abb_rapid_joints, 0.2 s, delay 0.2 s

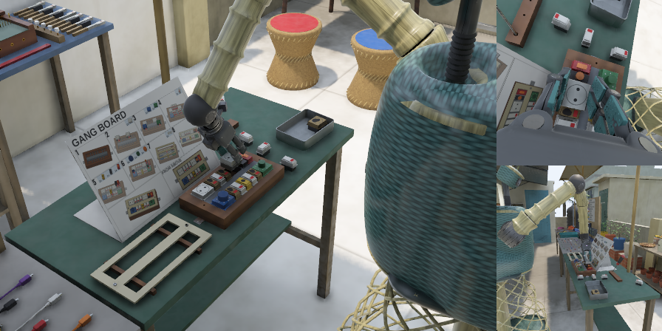R joints 129 2 30 110 -60 -64 -12, 633 -103 909, -7 -53 -85, -99 13 0, 40. Torso joints 641. Base. Camera -110 1146 1905, 39 -71 -59, -88 -47 -2
MoveAbsJ [129.2,1.7,30.3,110.3,-59.9,-64.3,-12.0], vmax, fine, tool0;
g_MoveTo 40.5;
Set_torso [641.1];
Set_base [0.0,0.0,0.0];

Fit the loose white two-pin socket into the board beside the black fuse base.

MoveAbsJ [126.8,1.2,29.6,109.7,-61.6,-63.1,-10.6], vmax, fine, tool0;
g_MoveTo 31.2;
Set_base [0.1,0.0,0.0];
